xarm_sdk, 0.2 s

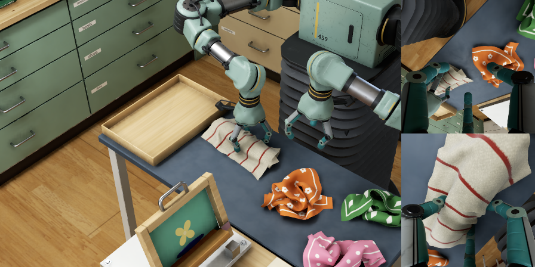R 441 -60 17, 0 0 -100, -100 9 0, 68, tips 0 -49 146, 30 24 146, -30 24 145. L 430 140 150, 0 -14 -99, 18 97 -14, 79, tips 0 48 147, 41 -24 147, -41 -24 146. Base. Camera 1555 852 1324, -53 -53 -66, -68 73 -5
right.set_servo_cartesian([441.1, -59.8, 17.0, -179.8, 0.1, -95.4])
right.set_gripper_position(406)
right.move_thumb(0.0, -48.9, 146.4)
right.move_index(30.0, 23.8, 145.5)
right.move_middle(-30.1, 24.4, 145.3)
left.set_servo_cartesian([429.6, 140.3, 149.6, -172.1, 1.4, 169.9])
left.set_gripper_position(475)
left.move_thumb(0.0, 47.6, 146.8)
left.move_index(41.1, -23.9, 146.7)
left.move_middle(-41.5, -24.1, 146.3)
base.move(0.0, 0.0, 0.0)

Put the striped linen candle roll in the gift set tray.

right.set_servo_cartesian([442.2, -59.3, 17.7, -179.8, 0.1, -95.4])
right.set_gripper_position(216)
right.move_thumb(0.0, -32.1, 144.2)
right.move_index(23.9, 13.8, 143.5)
right.move_middle(-23.7, 13.1, 143.3)
left.set_gripper_position(479)
left.move_thumb(0.0, 47.7, 146.8)
left.move_index(41.7, -24.4, 146.5)
left.move_middle(-41.8, -24.3, 146.3)
base.move(0.2, 0.0, 0.0)
